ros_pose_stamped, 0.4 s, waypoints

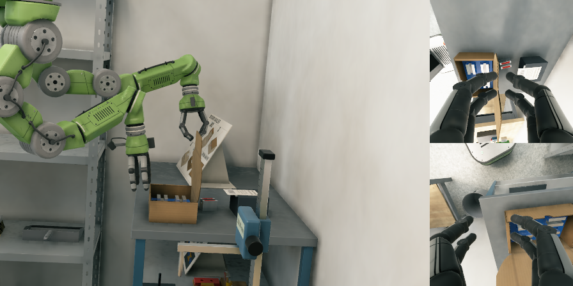R 430 -89 133, 17 -4 -98, 38 93 3, 65, tips 18 -56 146, 18 24 147, -18 24 147, -18 -56 147. L 683 118 246, 7 -29 -95, 96 -25 15, 14, tips 18 15 147, 18 -15 147, -18 -15 147, -18 15 147. Base. Camera -86 -1720 537, 41 90 -15, 91 -41 8
right_pose: {position: {x: 0.4302, y: -0.0889, z: 0.1335}, orientation: {x: 0.193, y: 0.977, z: -0.003, w: 0.089}}
right_gripper: {position: 0.0645}
right_thumb: {thumb_x: 0.0184, thumb_y: -0.0563, thumb_z: 0.1461}
right_index: {index_x: 0.0184, index_y: 0.0242, index_z: 0.1467}
right_middle: {middle_x: -0.0184, middle_y: 0.0244, middle_z: 0.1466}
right_ring: {ring_x: -0.0184, ring_y: -0.0563, ring_z: 0.1465}
left_pose: {position: {x: 0.6828, y: 0.1181, z: 0.2464}, orientation: {x: 0.789, y: 0.595, z: -0.058, w: 0.139}}
left_gripper: {position: 0.0137}
left_thumb: {thumb_x: 0.0182, thumb_y: 0.0149, thumb_z: 0.1466}
left_index: {index_x: 0.0184, index_y: -0.0149, index_z: 0.1467}
left_middle: {middle_x: -0.0184, middle_y: -0.0152, middle_z: 0.1469}
left_ring: {ring_x: -0.0184, ring_y: 0.0150, ring_z: 0.1467}
base: {forward: 0.0000, left: 0.0000, turn_left: 0.000}

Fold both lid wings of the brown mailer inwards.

right_pose: {position: {x: 0.4336, y: -0.0883, z: 0.1319}, orientation: {x: 0.193, y: 0.977, z: -0.003, w: 0.087}}
right_gripper: {position: 0.0649}
right_thumb: {thumb_x: 0.0184, thumb_y: -0.0566, thumb_z: 0.1461}
right_index: {index_x: 0.0184, index_y: 0.0243, index_z: 0.1471}
right_middle: {middle_x: -0.0184, middle_y: 0.0248, middle_z: 0.1468}
right_ring: {ring_x: -0.0184, ring_y: -0.0559, ring_z: 0.1466}
left_pose: {position: {x: 0.6856, y: 0.1183, z: 0.2434}, orientation: {x: 0.789, y: 0.595, z: -0.058, w: 0.139}}
left_thumb: {thumb_x: 0.0182, thumb_y: 0.0151, thumb_z: 0.1471}
left_index: {index_x: 0.0184, index_y: -0.0148, index_z: 0.1472}
left_middle: {middle_x: -0.0184, middle_y: -0.0153, middle_z: 0.1470}
left_ring: {ring_x: -0.0184, ring_y: 0.0153, ring_z: 0.1468}
base: {forward: -0.0012, left: -0.0005, turn_left: 0.000}
